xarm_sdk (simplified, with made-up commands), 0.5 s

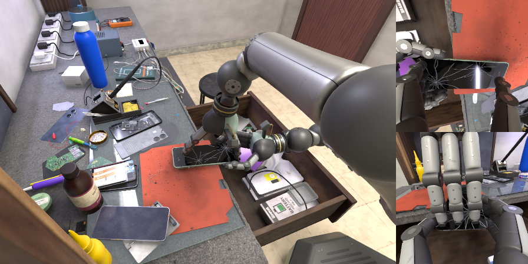R 378 508 5, 1 100 -9, 100 -1 0, 73, tips 0 -45 145, 23 38 147, 0 46 147, -23 38 146. L 375 556 36, 2 15 -99, 1 99 15, 126, tips 0 75 145, 23 -74 146, 0 -74 146, -23 -74 146. Camera -27 682 514, 70 -15 -70, -19 -98 2
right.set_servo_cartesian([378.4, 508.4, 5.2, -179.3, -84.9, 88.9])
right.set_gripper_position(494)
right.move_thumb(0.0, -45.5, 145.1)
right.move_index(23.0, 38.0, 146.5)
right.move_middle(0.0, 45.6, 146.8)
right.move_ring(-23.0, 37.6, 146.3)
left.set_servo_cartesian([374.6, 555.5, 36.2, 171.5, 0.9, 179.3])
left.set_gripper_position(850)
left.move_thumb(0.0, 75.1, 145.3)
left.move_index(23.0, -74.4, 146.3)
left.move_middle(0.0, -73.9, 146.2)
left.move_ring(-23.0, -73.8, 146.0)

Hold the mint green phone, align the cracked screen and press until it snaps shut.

right.set_servo_cartesian([378.3, 508.5, 5.5, -179.4, -84.9, 89.0])
right.set_gripper_position(391)
right.move_thumb(0.0, -43.0, 145.1)
right.move_index(23.0, 37.7, 146.5)
right.move_middle(0.0, 42.8, 146.8)
right.move_ring(-23.0, 37.4, 146.4)
left.set_servo_cartesian([374.2, 551.7, 35.6, 171.3, 1.0, 179.5])
left.move_thumb(0.0, 75.6, 145.3)
left.move_index(23.0, -73.4, 147.3)
left.move_middle(0.0, -73.6, 146.9)
left.move_ring(-23.0, -73.7, 147.0)
